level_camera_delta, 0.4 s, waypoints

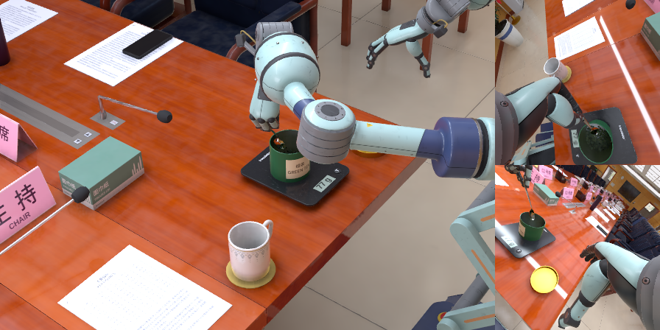R 309 1076 1661, 1 100 0, -92 1 40, 96, tips 15 -21 117, 21 115 119, 4 116 120, -13 115 117. L -5 1081 1472, 14 91 38, 32 -41 85, 0, tips 16 -40 124, 17 -52 125, 7 -45 63, -10 -44 56. Camera 2041, -3 63 78, 100 5 0

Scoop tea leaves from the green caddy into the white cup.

R500500500t500499500i500500500r500499501 L504548512494500503501t502482493i504519491r500500500
